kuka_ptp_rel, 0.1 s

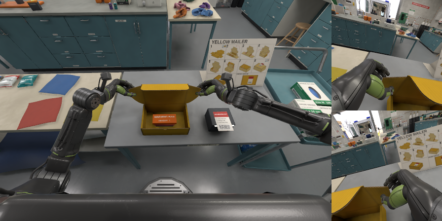R joints 60 62 -78 115 25 -35 119, 535 -164 987, 28 71 -64, 93 -37 0, 25, tips 16 29 123, 21 68 125, 4 70 125, -12 70 121, -27 73 109. L joints 17 29 -12 115 34 -63 64, 534 164 988, 29 -69 -66, -93 -37 -1, 33, tips 15 -22 124, 21 -70 125, 4 -70 125, -13 -70 122, -28 -72 109. Torso joints 471. Base. Head 0 54. Camera 96 -1 1429, 58 0 -81, 0 -100 0

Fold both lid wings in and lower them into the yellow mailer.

R: GRIP(24.5)
R: SET_thumb({thumb_x 0.1, thumb_y -9.8, thumb_z 2.2})
R: SET_index({index_x 0.0, index_y 5.3, index_z 0.7})
R: SET_middle({middle_x 0.0, middle_y 0.9, middle_z 1.7})
L: GRIP(29.6)
L: SET_thumb({thumb_x -1.0, thumb_y 4.9, thumb_z 1.0})
L: SET_index({index_x 0.0, index_y -2.7, index_z 1.0})
L: SET_middle({middle_x 0.0, middle_y -0.5, middle_z 1.0})
